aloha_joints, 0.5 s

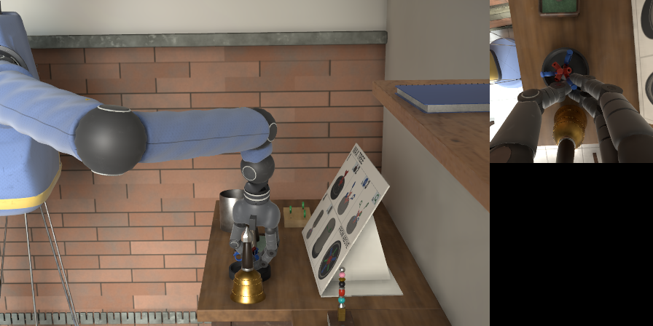R joints 85 60 -94 112 -70 4 159, 677 -292 56, 0 29 -96, 96 -28 -9, 0, tips 0 -9 176, 15 6 178, -15 5 178. Torso joints 687. Base. Camera 496 -1908 721, 10 96 -25, 99 -10 -1
[1.479, 1.043, -1.644, 1.961, -1.215, 0.075, 2.779, 0.00, 0.000, -0.009, 0.176, 0.015, 0.006, 0.178, -0.015, 0.005, 0.178, 0.687, 0.000, 0.000, 0.000]

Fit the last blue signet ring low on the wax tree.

[1.479, 1.043, -1.644, 1.961, -1.214, 0.075, 2.779, 0.09, 0.000, -0.018, 0.176, 0.015, 0.018, 0.178, -0.015, 0.018, 0.178, 0.687, 0.000, 0.000, 0.000]
